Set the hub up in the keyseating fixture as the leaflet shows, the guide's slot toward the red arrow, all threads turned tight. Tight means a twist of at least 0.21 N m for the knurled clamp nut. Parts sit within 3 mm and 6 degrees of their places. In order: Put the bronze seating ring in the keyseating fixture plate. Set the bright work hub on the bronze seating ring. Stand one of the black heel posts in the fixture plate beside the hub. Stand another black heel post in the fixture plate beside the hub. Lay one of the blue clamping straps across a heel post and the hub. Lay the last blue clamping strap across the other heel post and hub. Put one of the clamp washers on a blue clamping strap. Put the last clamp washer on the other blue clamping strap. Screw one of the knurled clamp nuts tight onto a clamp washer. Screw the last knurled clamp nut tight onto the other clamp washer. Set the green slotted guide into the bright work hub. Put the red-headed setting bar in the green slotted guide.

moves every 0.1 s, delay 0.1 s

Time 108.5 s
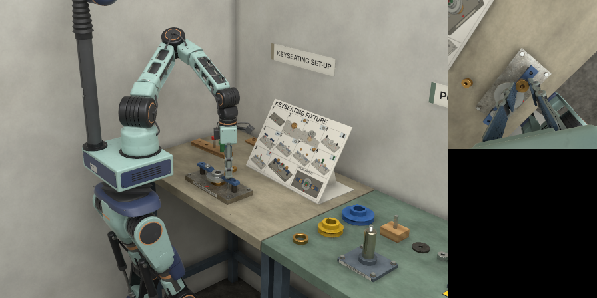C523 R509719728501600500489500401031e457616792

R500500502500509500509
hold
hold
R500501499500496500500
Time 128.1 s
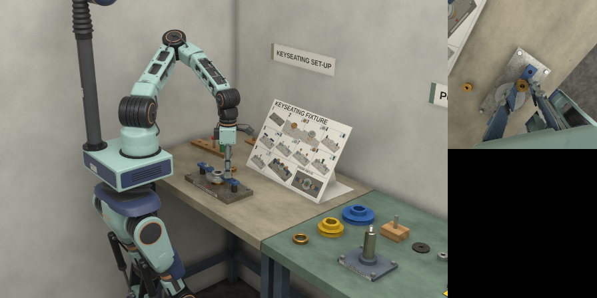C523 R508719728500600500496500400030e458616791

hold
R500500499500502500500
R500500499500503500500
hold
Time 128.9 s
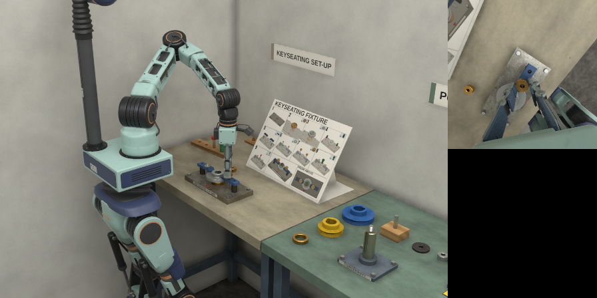C523 R508719728500600501491501400030e459617791

R500500499499503500500
hold
R501500499500503500500
R501500499500504500500
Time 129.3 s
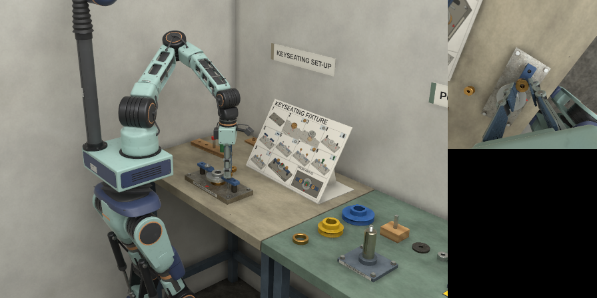C523 R508719728500600500489500401030e458617792

R501500499500505499500
R500500500500500500500
hold
hold
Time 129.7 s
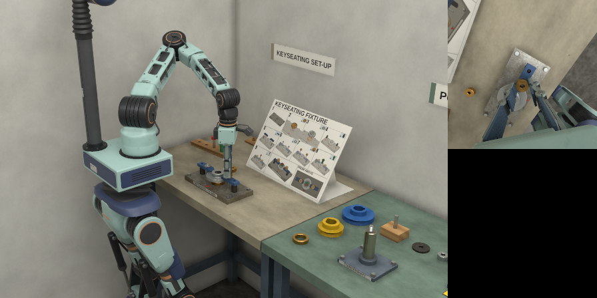C523 R508719728499600501487500401030e458617792

R500500500500499500500
hold
R500500500500499500510
R500500500500499500509
hold
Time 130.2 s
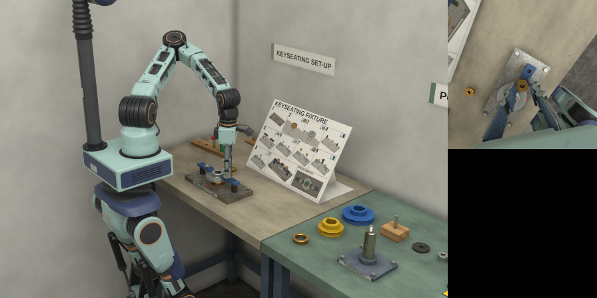C523 R508719727499600501488500401039e458617791

hold
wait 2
R500490500
R500480500
R500476500
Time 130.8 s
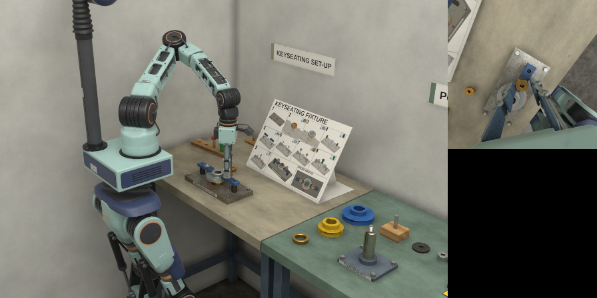C523 R508716728499600500488500401040e456614791

R500476500
R500479500
R500484500e495498500
R500492500
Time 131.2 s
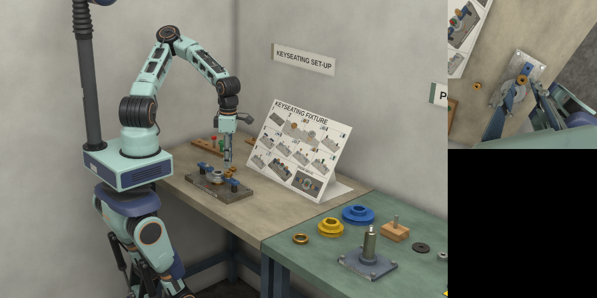C523 R508707728500600501488500401040e453611790

hold
hold
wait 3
R501500500
hold
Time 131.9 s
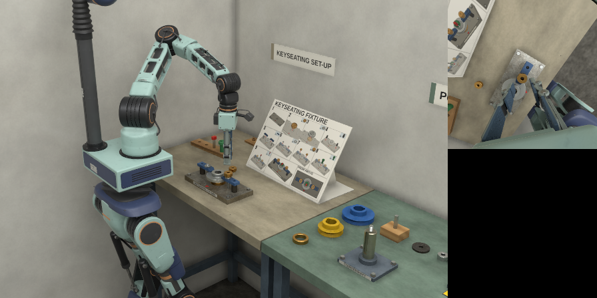C523 R508705728499600500488500401040e453611790

hold
hold
B497500500
B487500500
B472499501
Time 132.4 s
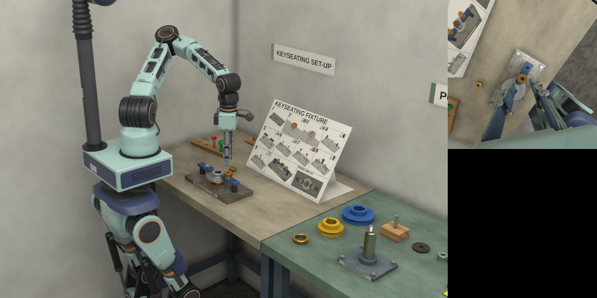C523 R507705727499600500488500401040e451612789

B459499501
B449499501
B443499501
B441498502
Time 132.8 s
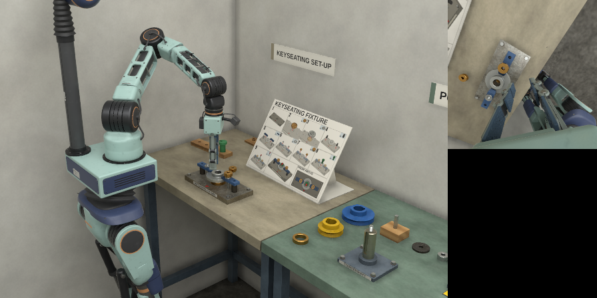C523 R493705715499600500488500401040e440612780

B442498502
B448499501
B457499501
B469499501
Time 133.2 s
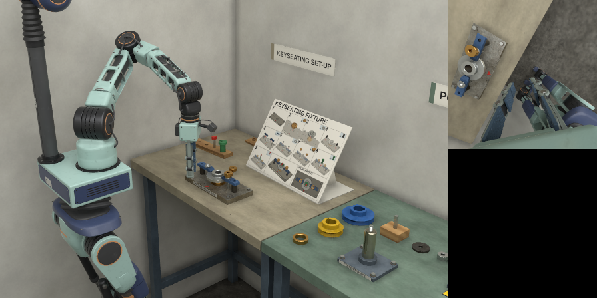C523 R474705700499600501489501401040e420611764

B482499501
R501501501
hold
hold
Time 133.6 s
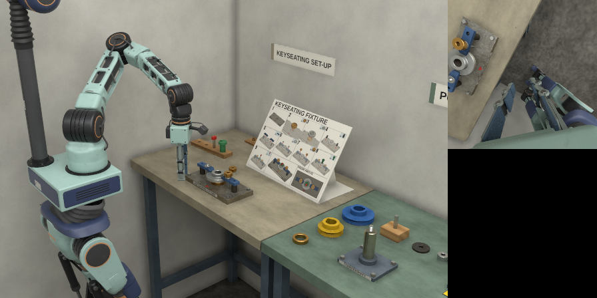C523 R469705696499600501489501401040e413611758

hold
hold
hold
R505496509500494500500
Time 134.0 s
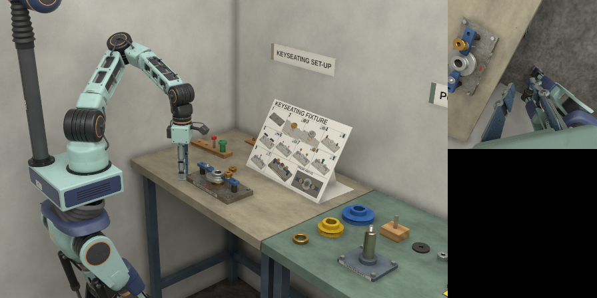C523 R470705696499600500489500401040e413612759

R511493520500487500505
R517491532500477500500
R523490541500466500508
R525493545500458500500e492493497
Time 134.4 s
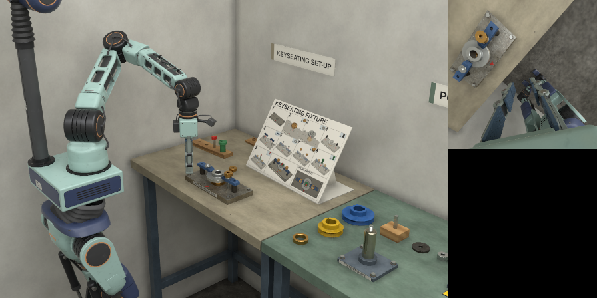C523 R477702709499600500523500403040e408609758

R526497547500452500511e497494497
R525501545501449500500e502493495
R524503541501450499505e505493494
R523503540501450499500e508494494
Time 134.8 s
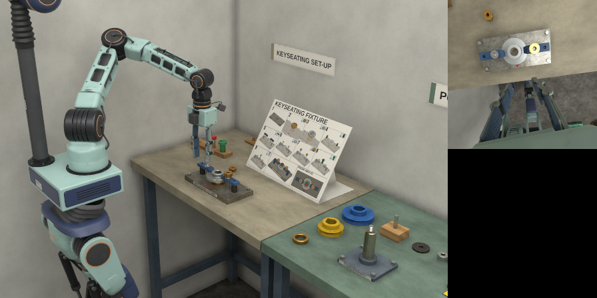C523 R488702729499600499583500445053e408607757

R522503539501450500500e511496494
R522504539502450500500e513498494
R522505538502450499505e514500495
R522508539501450499500e517503497
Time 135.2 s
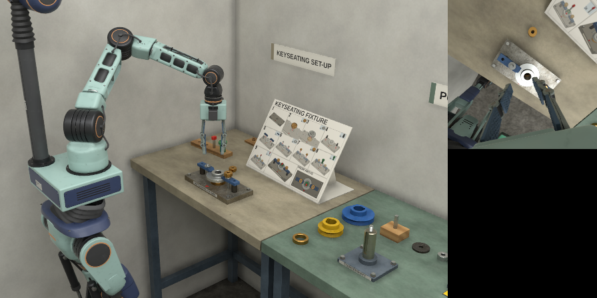C523 R497703746500600499598501518058e414607755

R521512539501451499503e520507499
R522519539501450500500e522512500
R521525538501451500500e524517501
R518531533501456500500e523521502
